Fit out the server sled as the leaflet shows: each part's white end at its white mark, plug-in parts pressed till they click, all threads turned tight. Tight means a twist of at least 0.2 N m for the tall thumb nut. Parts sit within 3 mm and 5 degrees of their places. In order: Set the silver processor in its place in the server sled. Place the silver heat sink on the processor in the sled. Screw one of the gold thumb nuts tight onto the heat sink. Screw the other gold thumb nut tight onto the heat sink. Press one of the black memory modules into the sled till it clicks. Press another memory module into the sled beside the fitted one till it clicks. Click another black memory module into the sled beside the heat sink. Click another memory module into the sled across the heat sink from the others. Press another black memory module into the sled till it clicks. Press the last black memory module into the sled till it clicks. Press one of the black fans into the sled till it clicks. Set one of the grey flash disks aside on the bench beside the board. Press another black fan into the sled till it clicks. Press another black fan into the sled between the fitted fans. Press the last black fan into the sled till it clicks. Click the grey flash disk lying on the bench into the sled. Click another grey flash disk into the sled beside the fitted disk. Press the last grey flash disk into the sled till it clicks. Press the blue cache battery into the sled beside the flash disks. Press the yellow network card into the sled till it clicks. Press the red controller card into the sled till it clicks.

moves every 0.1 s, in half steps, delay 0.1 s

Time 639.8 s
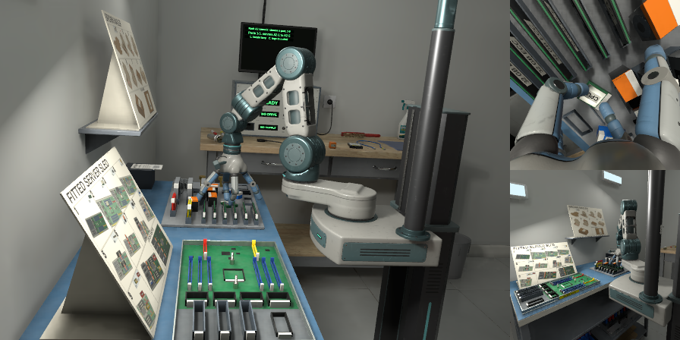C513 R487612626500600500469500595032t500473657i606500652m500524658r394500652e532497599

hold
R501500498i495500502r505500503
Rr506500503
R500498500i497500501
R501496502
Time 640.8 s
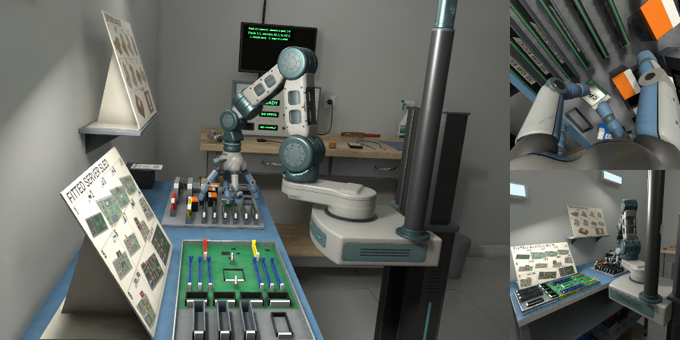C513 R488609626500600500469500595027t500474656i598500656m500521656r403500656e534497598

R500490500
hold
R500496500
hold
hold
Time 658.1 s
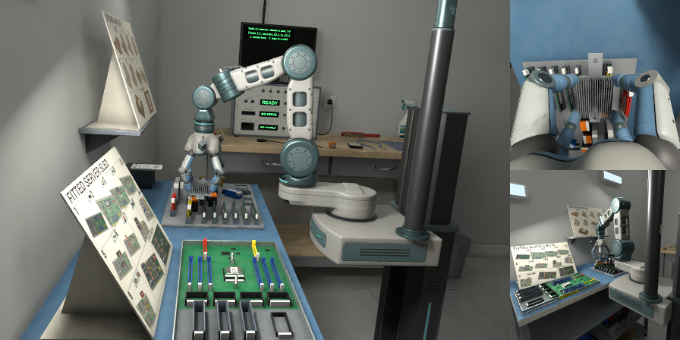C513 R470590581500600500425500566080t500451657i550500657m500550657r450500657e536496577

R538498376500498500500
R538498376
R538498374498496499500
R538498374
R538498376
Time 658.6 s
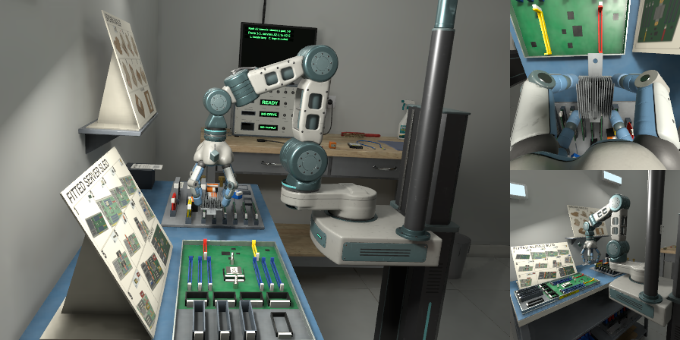C513 R480590547500600500424500565080t500451657i550500657m500550657r450500657e544496565

R540498375500498500500
R538498376
R538500376498496501500
R537508378
R537520385
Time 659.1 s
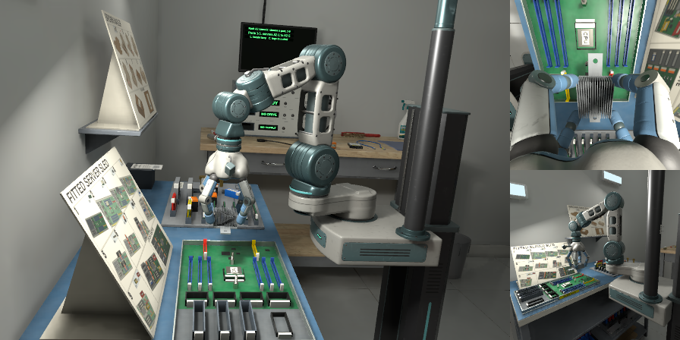C513 R490590517500600500423500563080t500451657i550500657m500550657r450500657e545496555

R531540401500498500500
R523552422
R516544447
R509528468
R504514486
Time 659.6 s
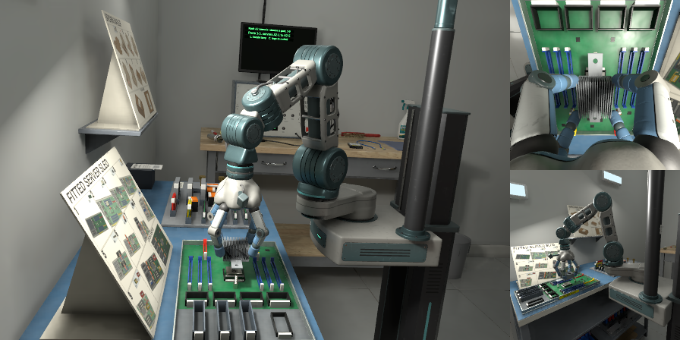C513 R497601495500600501422500563080t500451657i550500657m500550657r450500657e540497538

hold
hold
hold
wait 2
R499498502
hold
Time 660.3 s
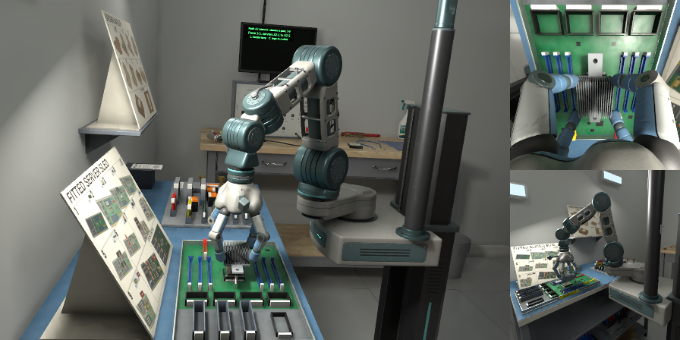C513 R497602494500600500422500563080t500451657i550500657m500550657r450500657e539498538

hold
hold
R500500500
R498504501
R498508501498498499500
R499510502
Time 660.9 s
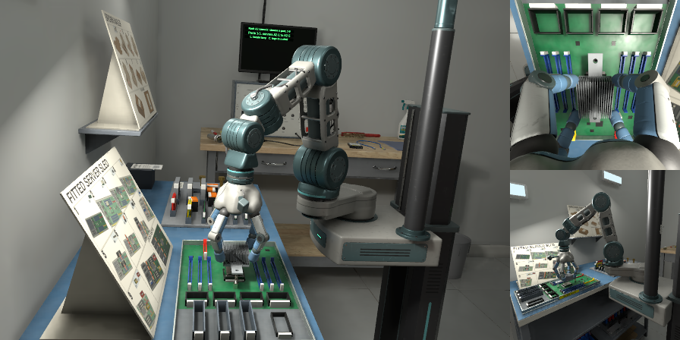C513 R497603495500600500422501562080t500451657i550500657m500550657r450500657e539498538

R499510502
R500510500
R502510499
R502510499
R500510500
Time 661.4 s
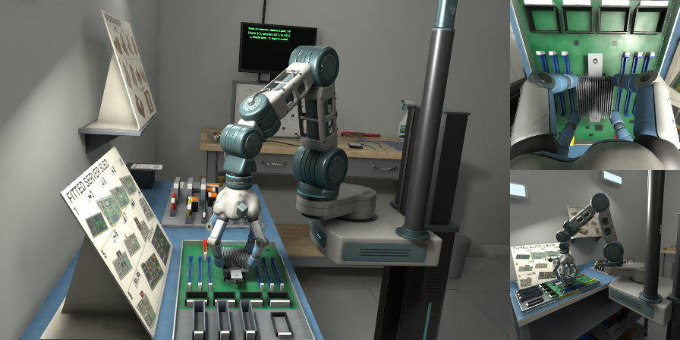C513 R497606495501600499422501562080t500451657i550500657m500550657r450500657e537498537

R500510500
R500508500
R500508500
R500506500
R500504500
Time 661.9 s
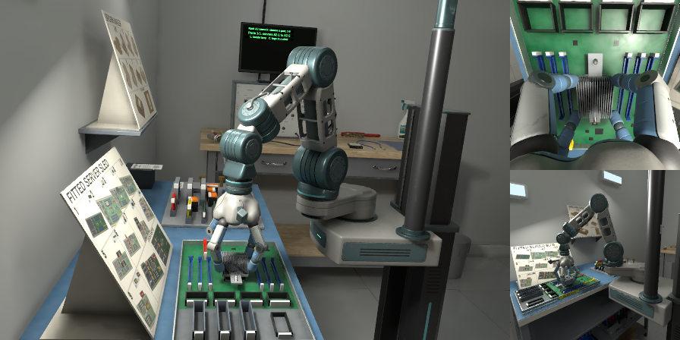C513 R497609495501600499422501562080t500451657i550500657m500550657r450500657e536499535

R501504502
hold
R500498500
hold
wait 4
R500500500t500513498i478500495m500477495r523500495
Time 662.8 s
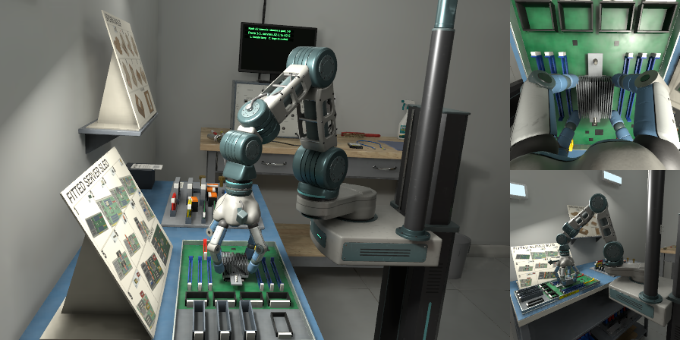C513 R497609495500600499422501562083t500449657i552500657m500551657r449500657e536499535

Rt500504499i493500499m500493499r507500499
Rt500499500i501500500m500501500r499500500
Rt500497500i503500500m500503500r497500500
Rt500495500i505500500m500505500r495500500
Rt500494500i506500500m500506500r494500500
Rr496500500
Ri502500500m500502500
R501498502
R501490502t500500501i499500500
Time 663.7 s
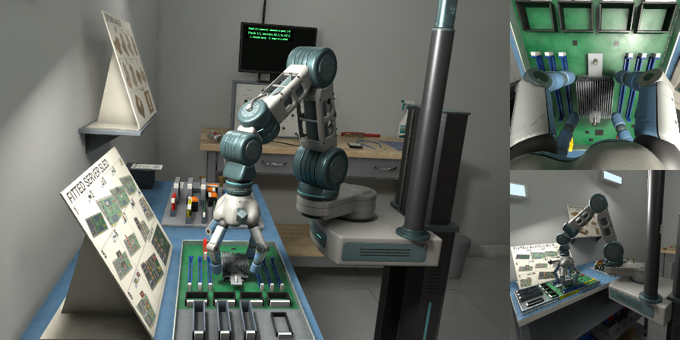C513 R497609495500600499422501562096t500442657i558500657m500557657r443500657e536499535

R500480500
R500474500
R500474500
R500484500
R500494500
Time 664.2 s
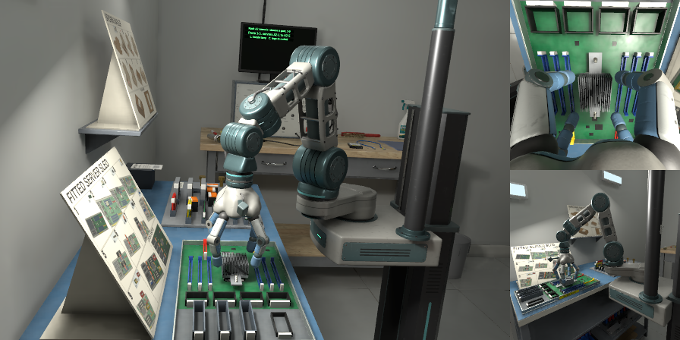C513 R497604495500600499422501562096t500442658i557500657m500557657r443500657e538498538

hold
hold
R500490513500498500500t500507500i493500500m500493500r507500500
R497476526500494500500t500512500i488500500m500488500r512500500
R496458549500490500500t500512500i488500500m500488500r512500500
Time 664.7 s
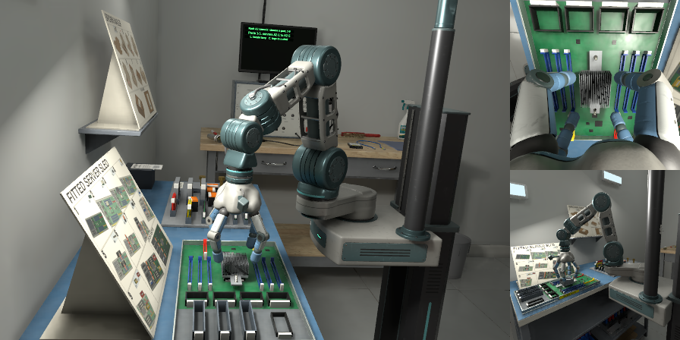C513 R496601497500600499420501560084t500449658i552500657m500552657r448500657e540497540

R494446573500484500500t500512500i488500500m500488500r512500500
R492452598500478500500t500513500i488500500m500488500r512500500
R490468620502472499500t500513500i488500500m500488500r512500500
R488484629502470499500t500512500i488500500m500488500r512500500
R487494633502470499500t500506500i490500500m500490500r510500500
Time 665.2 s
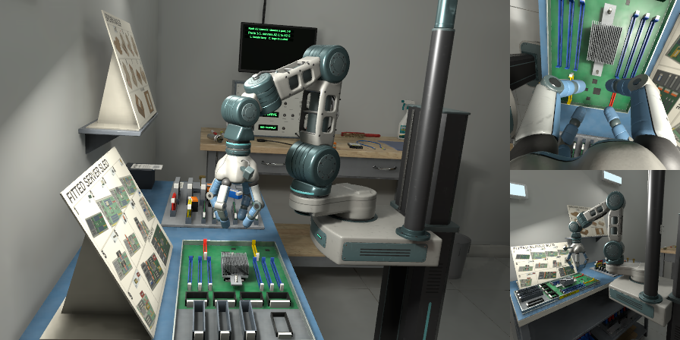C513 R494591524500600499409501542046t500469658i534500657m500534657r466500657e549496560

R488500635502470499500t500504500i495500500m500495500r505500500
R488500635502470499500t500502500i499500500m500499500r501500500
R489500633502470499500t500506498i494500498m500494498r506500498
R489500633502470499500t500501500i498500500m500498500r502500500
R487502633502470499500t500499500
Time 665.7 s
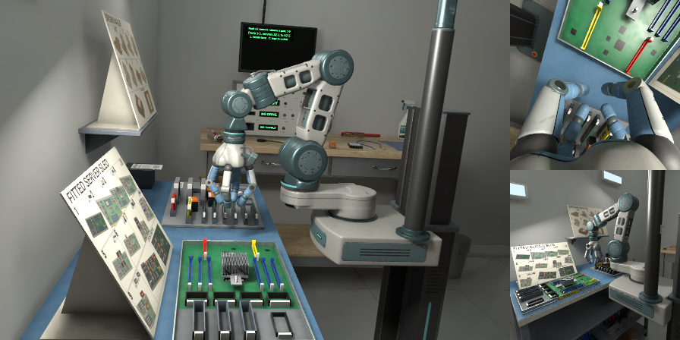C513 R490591559500600499401501515032t500475657i526500657m500526657r474500657e555498576

R487500633502470499500
R487500633502470501500
R489500633502468501500
R489500631502468499500
R487500631502470499500
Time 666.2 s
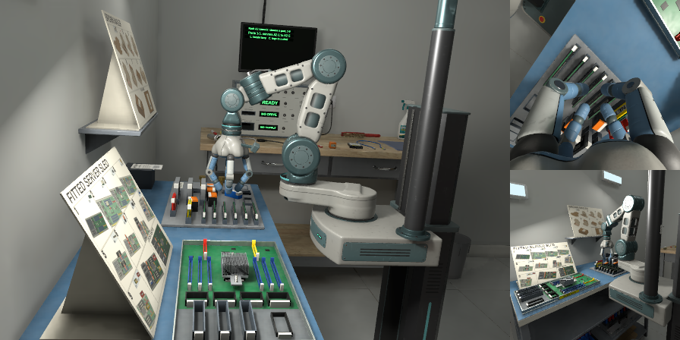C513 R487591595501600499401500486035t500473657i527500657m500527657r473500657e552497587

R487500631502470501500
R489500633502470501500
R489500633502470501500
R487500631502470501500
R487500631502468501500
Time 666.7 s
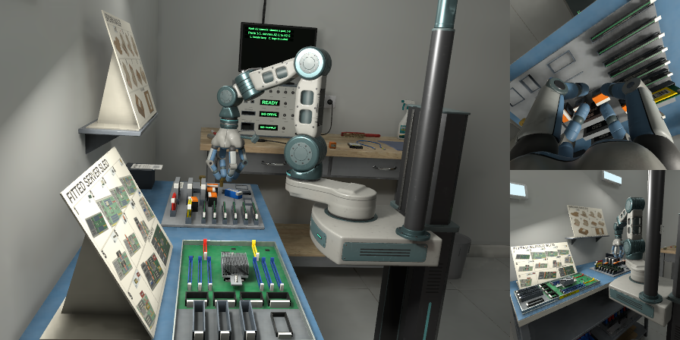C513 R484591631500600499409500459035t500473657i527500657m500527657r473500657e543496603

R487500631502468499500
R487500631502470499500
R485502632501470502500
R486510629501470502500
R487522625502472501500
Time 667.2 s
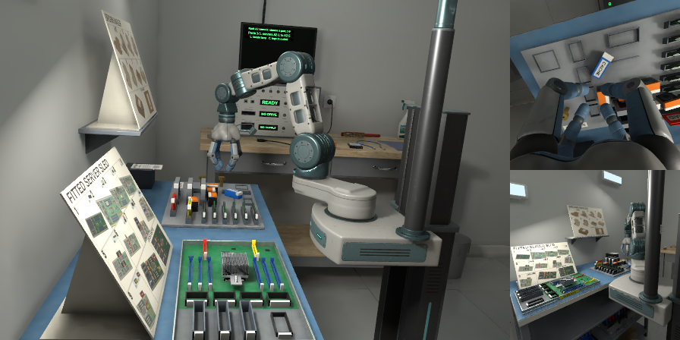C513 R480592666500600499424500435035t500473657i527500657m500527657r473500657e532501624

R488542606502476501500
R490554584502480501500
R492548559502486501500
R494532535502492501500
R496514514
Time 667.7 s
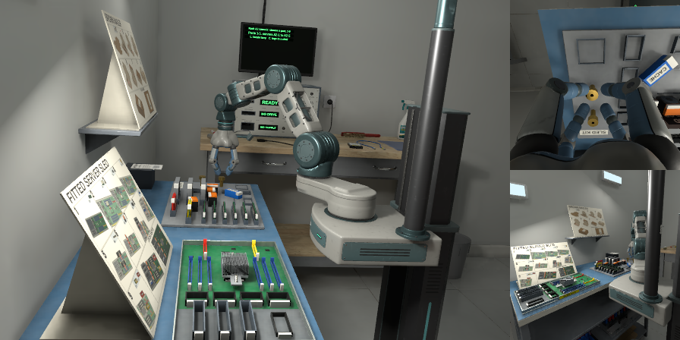C513 R478602686500600499435500424035t500473657i527500657m500527657r473500657e526510638

hold
R498500499
hold
hold
hold
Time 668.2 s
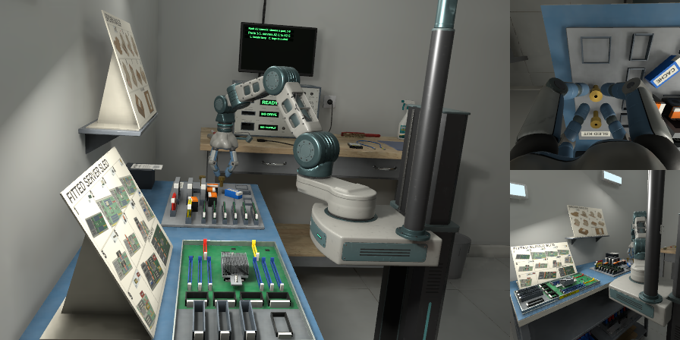C513 R478603687500600500436500423035t500473657i527500657m500527657r473500657e525511639

R501500498
hold
R499500498
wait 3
R498506501
R498512499
